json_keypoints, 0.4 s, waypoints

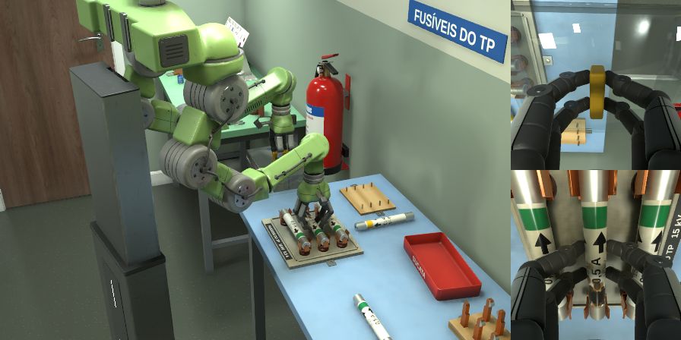R 411 -129 50, 0 0 -100, -97 25 0, 19, tips 18 -17 146, 18 18 146, -18 17 146, -18 -17 146. L 471 125 159, 0 0 -100, 26 97 0, 8, tips 18 13 145, 18 -11 145, -18 -11 145, -18 14 145. Base. Camera -505 -1355 1029, 45 76 -46, 85 -52 -3
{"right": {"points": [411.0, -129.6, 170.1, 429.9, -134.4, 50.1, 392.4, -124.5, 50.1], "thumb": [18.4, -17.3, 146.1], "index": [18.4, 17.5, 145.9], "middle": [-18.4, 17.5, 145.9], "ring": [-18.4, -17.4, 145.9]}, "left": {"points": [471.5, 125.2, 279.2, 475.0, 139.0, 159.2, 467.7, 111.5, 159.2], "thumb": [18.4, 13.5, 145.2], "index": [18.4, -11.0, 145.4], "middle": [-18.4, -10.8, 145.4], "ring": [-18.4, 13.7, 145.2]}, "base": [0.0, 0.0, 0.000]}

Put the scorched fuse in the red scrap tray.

{"right": {"points": [411.4, -130.1, 188.0, 422.7, -132.8, 68.1, 400.6, -127.0, 68.0], "thumb": [18.4, 23.7, 117.4], "index": [18.4, -36.5, 99.9], "middle": [-18.4, -36.5, 99.9], "ring": [-18.4, 35.6, 101.4]}, "left": {"points": [471.2, 125.0, 280.3, 473.7, 134.9, 160.4, 468.6, 115.6, 160.3], "thumb": [18.4, -26.8, 115.9], "index": [18.4, 40.0, 97.0], "middle": [-18.4, 40.0, 97.0], "ring": [-18.4, -38.2, 99.3]}}
